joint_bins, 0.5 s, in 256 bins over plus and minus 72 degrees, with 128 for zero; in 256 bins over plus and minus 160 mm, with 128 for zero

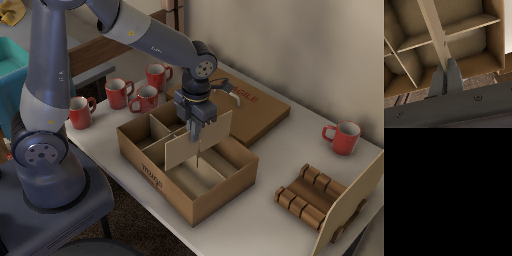R joints 25 24 103 -2 56 -19, 382 -154 191, -7 0 -100, -8 -100 0, 3. Torso joints 482. Base. Camera -147 -693 914, 51 53 -68, 72 -70 0

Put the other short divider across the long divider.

130 131 137 130 111 125 0 128 128 128 128
